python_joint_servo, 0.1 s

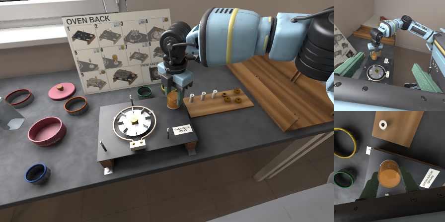R joints 128 24 -108 79 -79 78 113, 591 -146 888, 0 0 -100, -88 -48 0, 47. L joints 97 42 -19 92 -57 91 -32, 499 208 1220, 0 -95 -33, -100 0 0, 110. Torso joints 384. Base. Head -14 49. Camera 198 -19 1284, 64 -16 -75, -25 -97 0
right.servo_j([2.233, 0.426, -1.892, 1.371, -1.371, 1.355, 1.967])
right.gripper.move(0.047)
left.servo_j([1.692, 0.727, -0.327, 1.605, -1.001, 1.586, -0.555])
left.gripper.move(0.110)
torso.move(0.384)
base.move(0.000, 0.000, 0.000)
head.move(-0.251, 0.850)

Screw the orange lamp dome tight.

right.servo_j([2.243, 0.420, -1.912, 1.372, -1.359, 1.345, 2.438])
right.gripper.move(0.043)
